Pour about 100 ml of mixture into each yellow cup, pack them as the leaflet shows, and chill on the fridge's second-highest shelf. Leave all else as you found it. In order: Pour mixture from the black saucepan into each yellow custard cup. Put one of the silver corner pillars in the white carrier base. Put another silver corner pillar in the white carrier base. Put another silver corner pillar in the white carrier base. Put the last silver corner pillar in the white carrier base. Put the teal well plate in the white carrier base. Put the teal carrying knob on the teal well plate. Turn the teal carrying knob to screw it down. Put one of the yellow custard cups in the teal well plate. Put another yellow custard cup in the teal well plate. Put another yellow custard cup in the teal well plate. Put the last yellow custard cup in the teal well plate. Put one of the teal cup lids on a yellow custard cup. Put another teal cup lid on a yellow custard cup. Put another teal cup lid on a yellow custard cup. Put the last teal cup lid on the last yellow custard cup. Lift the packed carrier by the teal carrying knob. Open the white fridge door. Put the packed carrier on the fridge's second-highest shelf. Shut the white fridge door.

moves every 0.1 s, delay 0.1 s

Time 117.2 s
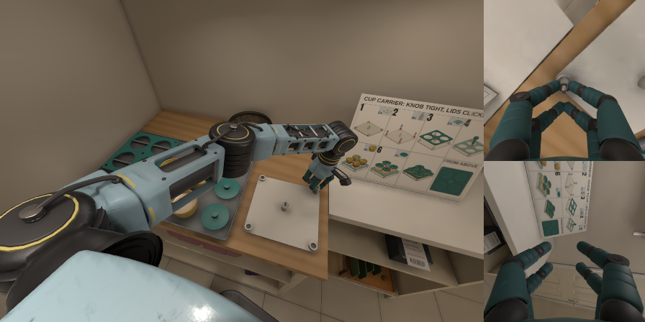C548 R636595272543520588509402518036t519474631i519526631m481526631r481474631e571603162 L565638344500600500412500452010t519513630i519487631m481494630r481506630e495568317 E532549

Lt500505500i500495500m500495500r500505500
L498496499t500510500i500491500m500488500r500513500
L498490499m500488500
L498480499t500503501i500497501m500490501r500510501e496488506
L497471500t500501501i500498501m500492501r500507501
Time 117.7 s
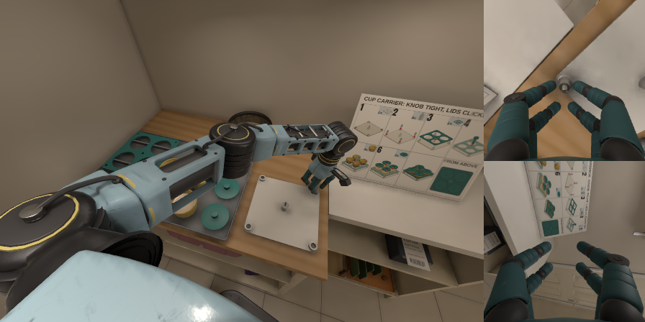C548 R636595272543520588509402518036t519474631i519526631m481526631r481474631e571603162 L565637344500600500412500452027t519522631i519479631m481485630r481516630e495567318 E532549

L492463500500499500500i500499500
L485462500500498500500t500501500r500503500
L471469501500497500500r500502500
L458478501499495500500
L445488502499494500500e442494526
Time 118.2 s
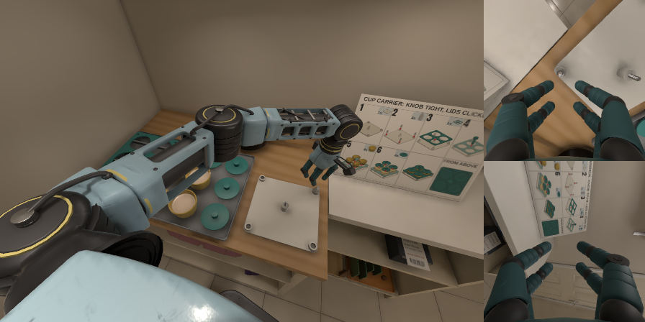C548 R636595272543520588509402518036t519474631i519526631m481526631r481474631e571603162 L560623345500600501413501450030t519523631i519477631m481477631r481523631e483560327 E532549

L437493502499493500500e439494523
L433497502499492501500
L432498501499492501500
L433497501499492501500
L433497501499492501500
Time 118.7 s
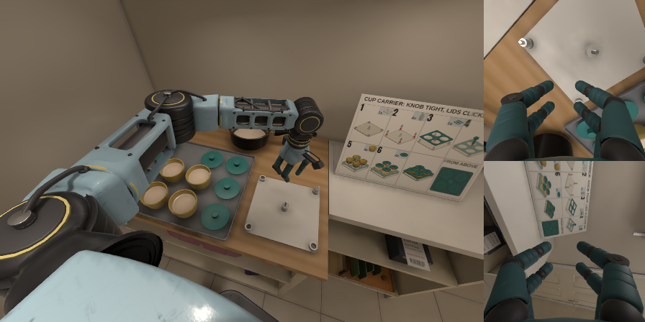C548 R636595272543520588509402518036t519474631i519526631m481526631r481474631e571603162 L534620345501600501419501441030t519523631i519477631m481477631r481523631e455558334 E532549

L433497502499492501500
L433498502499492501500
L433498502499492501500
L433498501499492501500
L433497501499492501500e444491477
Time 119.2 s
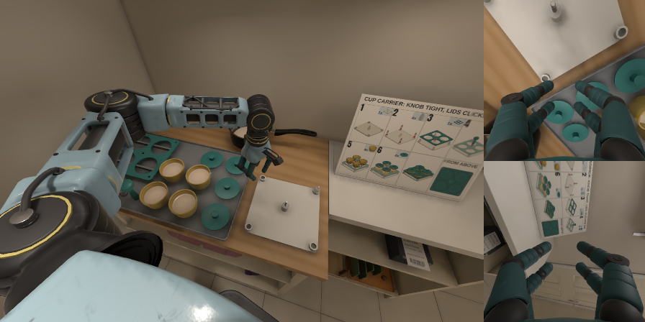C548 R636595272543520588509402518036t519474631i519526631m481526631r481474631e571603162 L506619346501600501426501432030t519523631i519477631m481477631r481523631e428557329 E532549

L433497502499492501500
L433497502499492501500
L433498502499492501500
L433498501499492501500
L434498501500492501500
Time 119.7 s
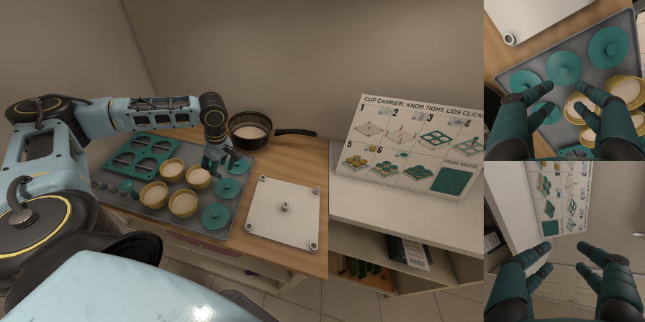C548 R636595272543520588509402518036t519474631i519526631m481526631r481474631e572603162 L478618347501600500435501424030t519523631i519477631m481477631r481523631e406554315 E532549

L434497501500492501500
L434497501500492501500
L433497502499492501500
L433497502499492501500
L434497501500492501500e480497459
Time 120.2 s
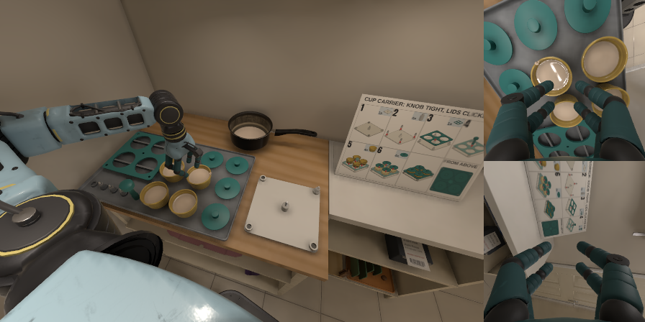C548 R636595272543520588509402518036t519474631i519526631m481526631r481474631e572603162 L451617348501600500444500417030t519523631i519477631m481477631r481523631e392551296 E532549

L434497501500492501500
L435497501500492500500
L434497501500492500500
L433497501500492501500
L432497501500492501500
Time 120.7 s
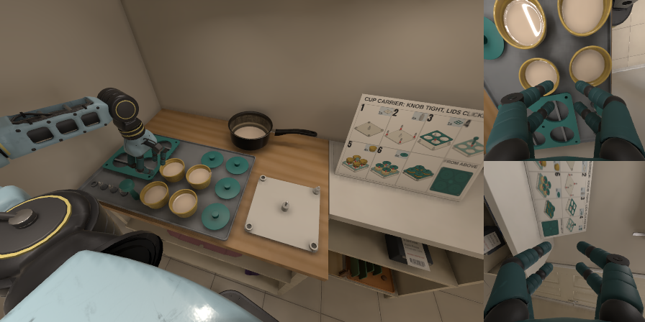C548 R636594272543520588509402518036t519474631i519526631m481526631r481474631e572603162 L422616348501600500454500411030t519523631i519477631m481477631r481523631e387549280 E532549

L430498501500492501500e496500479
L430500501500492501500
L433503499500492501500
L437507498500493501500
L443510497501494501500
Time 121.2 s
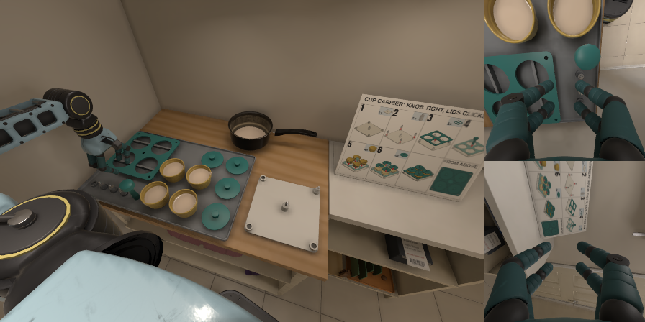C548 R636594272543520588509402518036t519474631i519526631m481526631r481474631e572603163 L396616349501600499463500407030t519523631i519477631m481477631r481523631e386549274 E532549

L448512496501495502500
L455512496501496502500
L462512496500497501500
L472509497500498501500
L482506498500498501500
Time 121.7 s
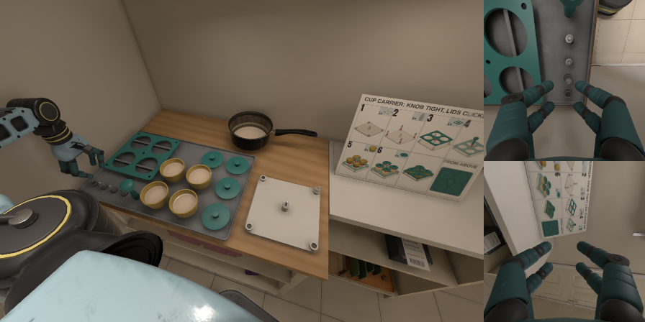C548 R636594272543520588509402518036t519474631i519526631m481526631r481474631e572603163 L373621347501600500471500404030t519523631i519477631m481477631r481523631e386549274 E532549

L491502499
hold
L500500499
hold
hold
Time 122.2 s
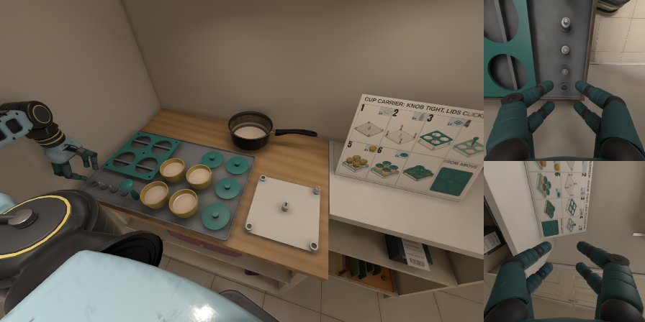C548 R636594272543520588509402518036t519474631i519526631m481526631r481474631e572603163 L369623347500600500472500404030t519523631i519477631m481477631r481523631e386549274 E532549

hold
hold
hold
L502499499
L503499499
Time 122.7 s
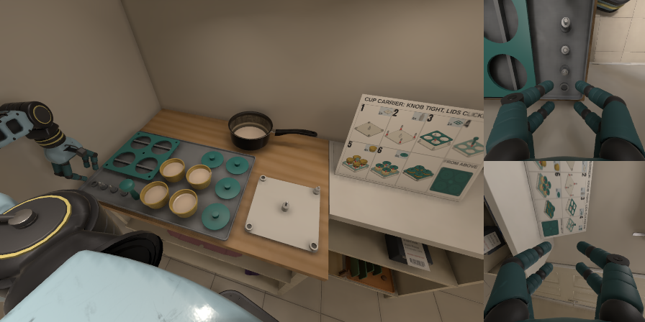C548 R636594272543520588509402518036t519474631i519526631m481526631r481474631e572603163 L369623347500600500472500404030t519523631i519477631m481477631r481523631e386549274 E532549

hold
L501499500
hold
hold
L501503499
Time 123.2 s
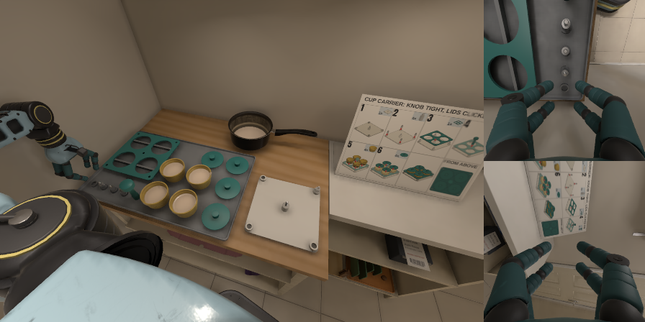C548 R636594272543520588509402518036t519474631i519526631m481526631r481474631e572603163 L370623347500600500472500404030t519523631i519477631m481477631r481523631e386549274 E532549

L501509499
L501517499e500506502
L501524499
L501529499
L501530499
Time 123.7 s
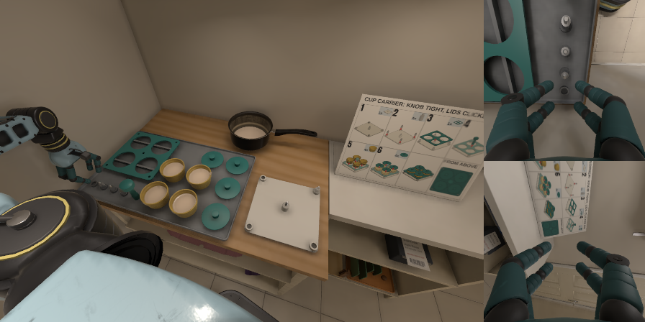C548 R636594272543520588509402518036t519474631i519526631m481526631r481474631e572603163 L370629347500600500472500404030t519523631i519477631m481477631r481523631e386551276 E532549

L500526499
L500520499
L501512499
hold
L501501499
